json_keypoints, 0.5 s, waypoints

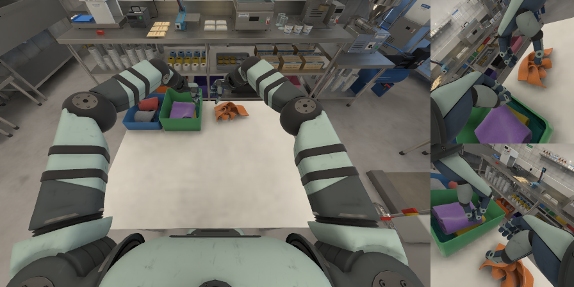R 692 4 960, -13 36 -93, 94 34 0, 46, tips 13 10 105, 17 69 105, 3 69 105, -11 69 102. L 686 87 947, -7 -20 -98, -94 34 0, 0, tips 13 -37 105, 17 -45 106, 3 -42 105, -10 -42 102. Base. Head 0 56. Camera 127 0 1409, 56 0 -83, 0 -100 0
{"right": {"points": [707.2, -39.3, 1071.2, 661.1, -7.6, 960.1, 723.2, 14.7, 960.3], "thumb": [12.8, 10.1, 104.8], "index": [17.3, 68.7, 105.3], "middle": [3.4, 68.8, 105.4], "ring": [-10.7, 69.0, 102.0]}, "left": {"points": [694.3, 110.7, 1064.2, 676.6, 90.4, 946.9, 695.5, 83.7, 946.9], "thumb": [12.5, -36.6, 104.7], "index": [17.4, -44.7, 105.6], "middle": [3.4, -41.6, 105.3], "ring": [-10.3, -42.3, 102.2]}, "base": [0.0, 0.0, 0.000], "head": [0.000, 0.976]}

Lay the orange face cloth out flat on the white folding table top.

{"right": {"points": [707.1, -40.9, 1071.2, 660.9, -9.0, 960.1, 723.2, 13.4, 960.3], "thumb": [12.8, 10.3, 104.8], "index": [17.4, 68.6, 105.3], "middle": [3.7, 69.3, 105.2], "ring": [-9.9, 68.8, 102.3]}, "left": {"points": [694.4, 109.4, 1064.2, 676.5, 89.2, 946.8, 695.7, 82.4, 946.8], "thumb": [12.7, -39.9, 103.6], "index": [17.2, -41.8, 104.6], "middle": [3.5, -41.2, 104.8], "ring": [-10.3, -42.4, 102.2]}, "base": [5.6, -84.1, 0.002]}
